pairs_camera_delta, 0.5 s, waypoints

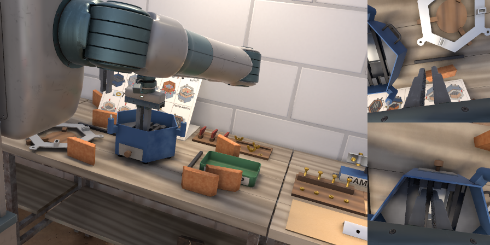R -144 49 1282, -11 93 35, -92 -23 32, 11. L -294 -127 1398, -10 93 35, -92 -22 32, 14. Base. Camera 589, 11 -93 -35

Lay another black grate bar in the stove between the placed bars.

R: position x=+1 y=-1 z=+0 rotation rx=+0.0 ry=-0.5 rz=-0.2 grip=+15 | L: position x=-1 y=+0 z=+0 rotation rx=-0.1 ry=-0.5 rz=-0.2 grip=+16 | base forward=+0 left=+0 turn_left=+0.0
